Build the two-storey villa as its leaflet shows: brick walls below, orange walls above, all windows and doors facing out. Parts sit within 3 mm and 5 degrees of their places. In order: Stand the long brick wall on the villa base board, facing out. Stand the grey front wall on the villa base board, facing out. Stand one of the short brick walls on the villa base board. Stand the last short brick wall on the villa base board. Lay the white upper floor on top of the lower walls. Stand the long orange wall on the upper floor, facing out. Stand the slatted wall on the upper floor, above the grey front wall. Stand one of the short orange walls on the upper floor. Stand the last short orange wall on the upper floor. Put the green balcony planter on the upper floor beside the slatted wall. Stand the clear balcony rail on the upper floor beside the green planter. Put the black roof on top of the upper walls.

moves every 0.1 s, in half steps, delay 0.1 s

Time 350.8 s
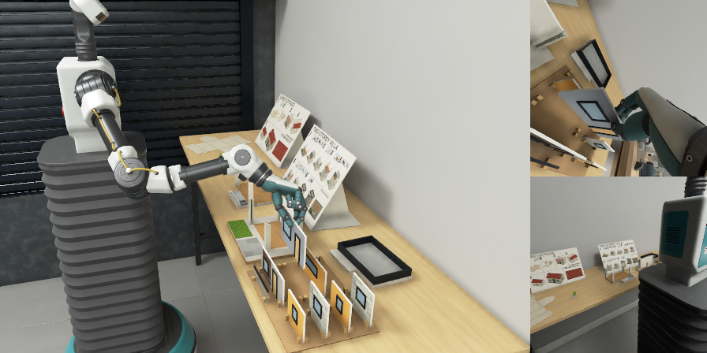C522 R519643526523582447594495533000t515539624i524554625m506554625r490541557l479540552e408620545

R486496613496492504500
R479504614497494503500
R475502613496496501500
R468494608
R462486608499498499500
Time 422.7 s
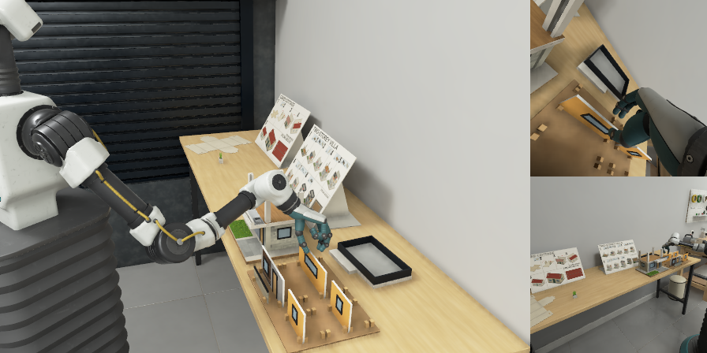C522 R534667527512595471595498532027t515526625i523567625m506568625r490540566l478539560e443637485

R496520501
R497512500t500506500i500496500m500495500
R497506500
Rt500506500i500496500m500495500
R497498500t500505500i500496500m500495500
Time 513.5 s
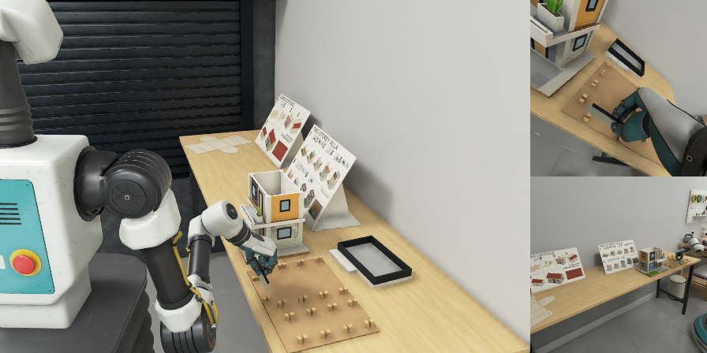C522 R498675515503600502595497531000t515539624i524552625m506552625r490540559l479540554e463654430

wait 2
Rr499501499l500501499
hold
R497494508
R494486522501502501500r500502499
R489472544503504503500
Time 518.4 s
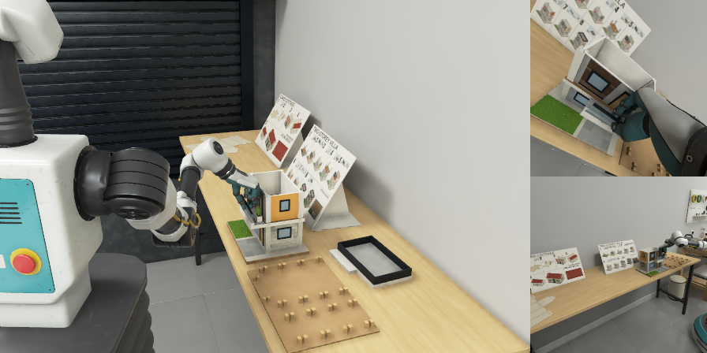C522 R485655573505600501595495531000t515539624i524552625m506552625r490543556l478542551e446627487

R499496499500500500500
hold
hold
R497496497
hold
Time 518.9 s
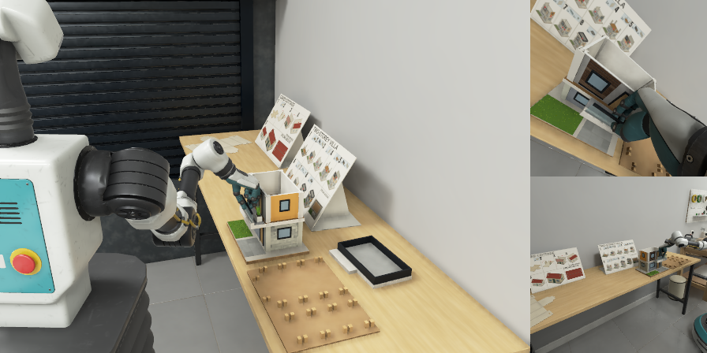C522 R485655573505600501595495531000t515539624i524552625m506552625r490543556l478542551e446627487

hold
R496498498496500498500
R496500498493500498500
R496500501492500497500
R499496499500500500500
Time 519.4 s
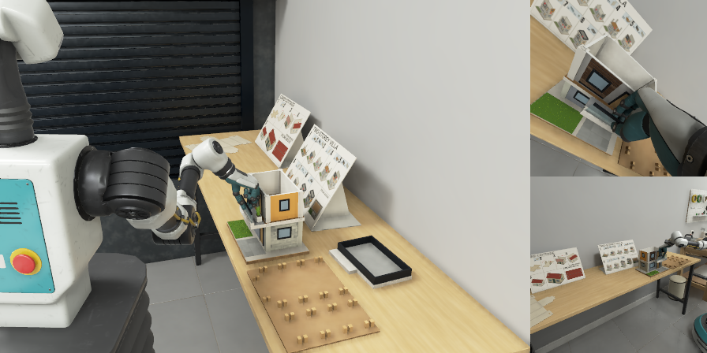C522 R485656573505600498595496531000t515539624i524552625m506552625r490543556l478542551e446626488

Rt502511497i499496499m499494497
R499496496
hold
hold
hold
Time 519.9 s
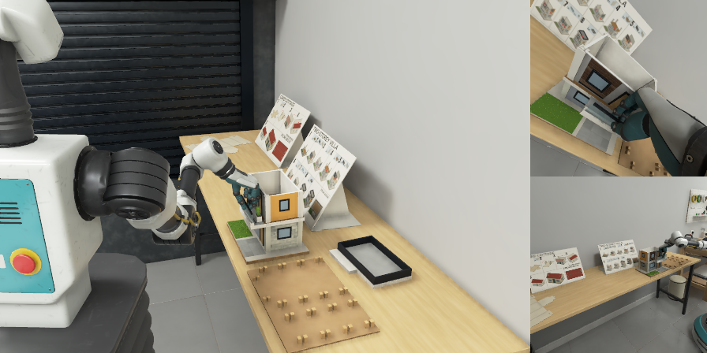C522 R485655573505600499595496531000t515539624i524553626m506553626r490543556l478542551e446626488

R497494497
R497492497
hold
R499494499
hold
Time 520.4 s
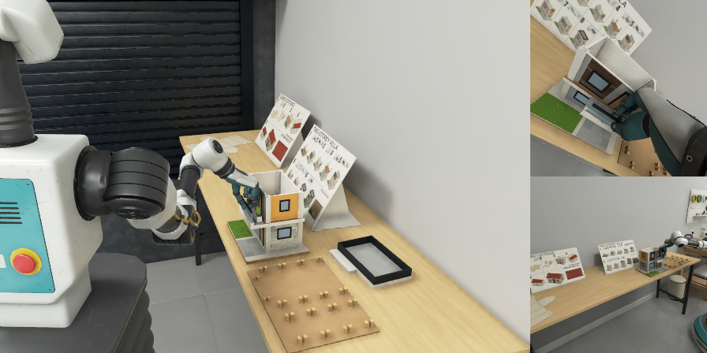C522 R485655573505600499595496531000t515539624i524553626m506553626r490543556l478542551e446626488

hold
hold
R499484499
R497476497
R497478497
R497490497
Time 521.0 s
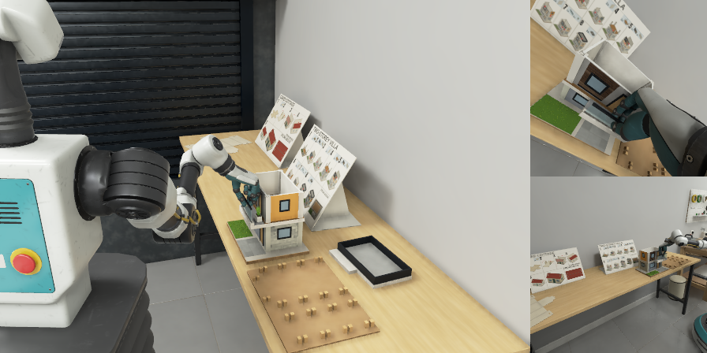C522 R485652573505600499595496531000t515539624i524553626m506552625r490543556l478542551e446626488

hold
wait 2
R497498497
R494502497503498500500
R494504497504496499500
R496504496
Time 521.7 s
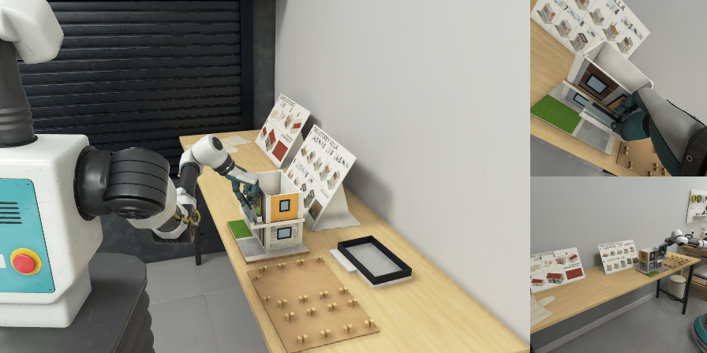C522 R485653573505600500595495532000t515539624i524553626m506552625r490543556l478542551e446626488

R497500497
R499494499
hold
hold
hold
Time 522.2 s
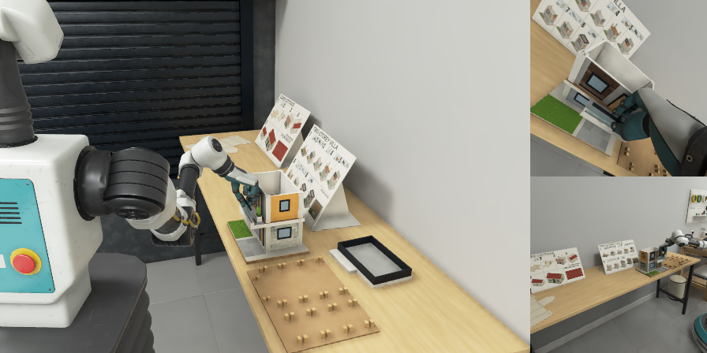C522 R485653573506600500594495533000t515539624i524553626m506552625r490543556l478542551e446627487

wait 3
R497498497
R497500497501498501500
R496502498
hold
R497502497
hold
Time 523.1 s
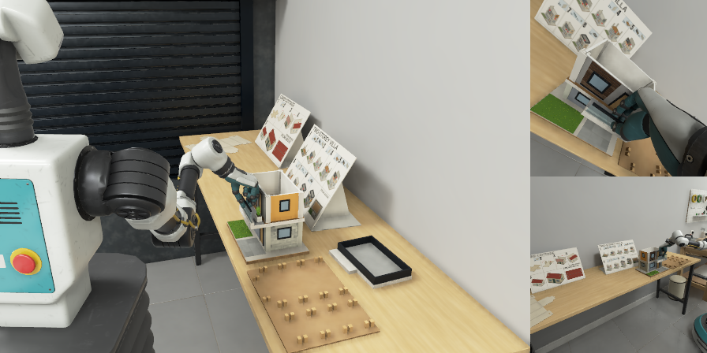C522 R484654573505600501594495534000t515539624i524553626m506552625r490543556l478542551e446627487

R497502497t501510496i498494498m500494497
R499496499
hold
hold
R497496497
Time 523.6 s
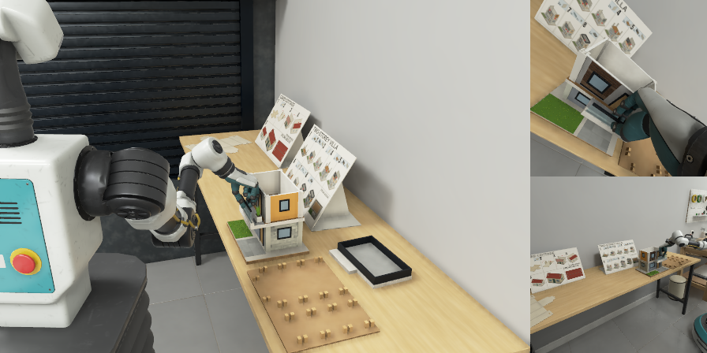C522 R485654573505600501594495534000t515539624i523552626m506552625r490543556l478542551e446627487

hold
hold
hold
R497490497
R497484497
R499484499
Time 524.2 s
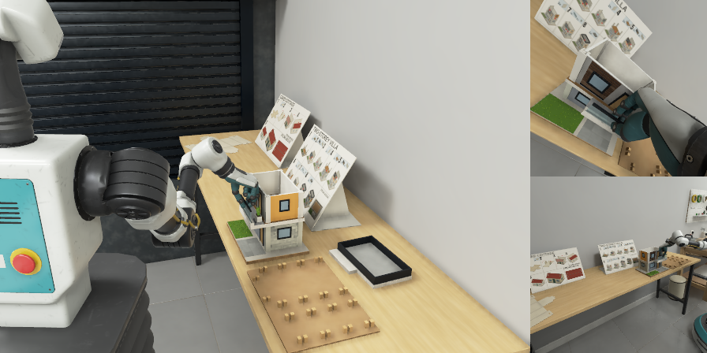C522 R484654573505600501594495534000t515539624i523552626m506552625r490543556l478542551e446627487

R499490499
hold
hold
R500498497499502499500
R504500499
R506502500499502499500
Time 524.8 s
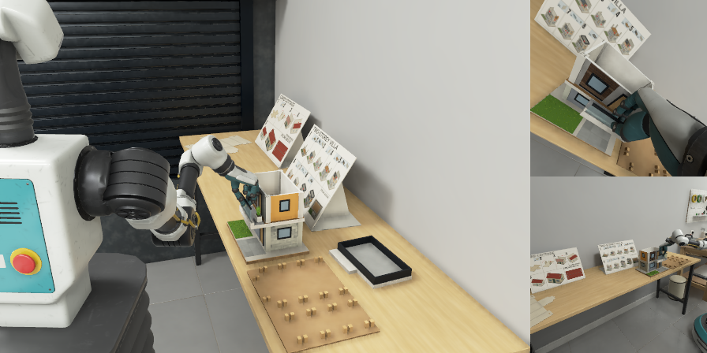C522 R485652573505600501594495533000t515539624i523552626m506552625r490543556l478542551e446627487

R503500500
R499500499
R497500497t500511497i499495498m500495498
R497502497
hold
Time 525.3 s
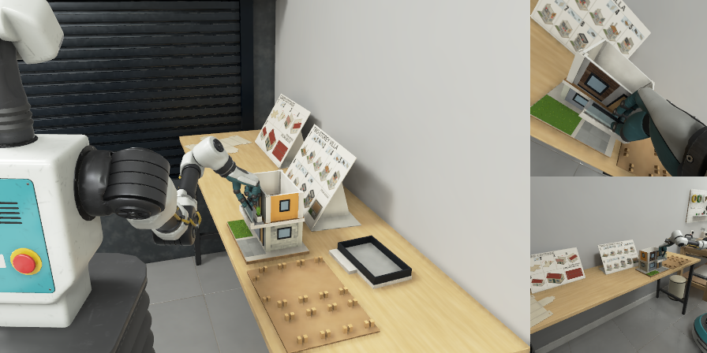C522 R486654573506600500594495532000t515539624i523552626m506552625r490543556l478542551e446627488

R499500499
R499500499
R499502499
R497502497
R497502497
